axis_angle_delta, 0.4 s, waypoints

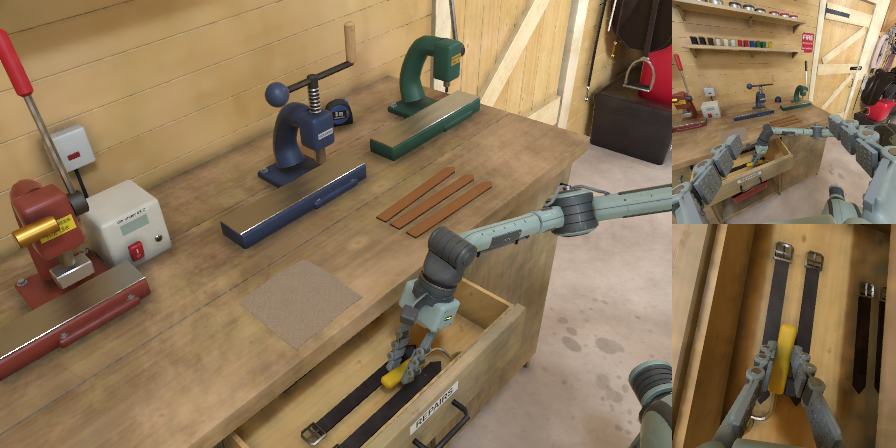R 718 -94 772, 34 20 -92, 66 -74 9, 23. L 438 195 1271, 30 -94 -15, -92 -33 23, 116. Camera 759 575 1582, 6 -80 -59, -100 -2 -8

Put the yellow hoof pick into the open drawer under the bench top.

right position: 1.5 0.9 -2.1; rotation: -0.11 0.97 0.23 8.6; gripper: 0.0
left position: 0.0 0.0 0.0; rotation: -0.55 -0.14 -0.82 0.1
